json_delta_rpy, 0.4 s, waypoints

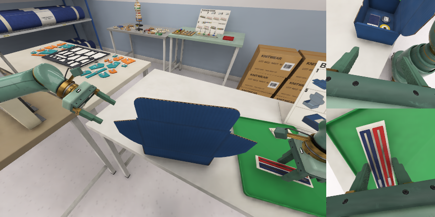R 388 -361 867, 1 0 -100, 96 -27 1, 47. L 487 264 957, -5 -82 -57, -100 6 1, 89. Base. Head 7 44. Camera 185 10 1288, 71 9 -69, 13 -99 0

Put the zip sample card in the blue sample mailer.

{"right": {"position": {"x": 91.3, "y": 106.7, "z": 58.9}, "rotation": {"roll": 0.3, "pitch": 0.1, "yaw": 7.6}, "grip": 0.31}, "left": {"position": {"x": 0.1, "y": 0.0, "z": 0.0}}}
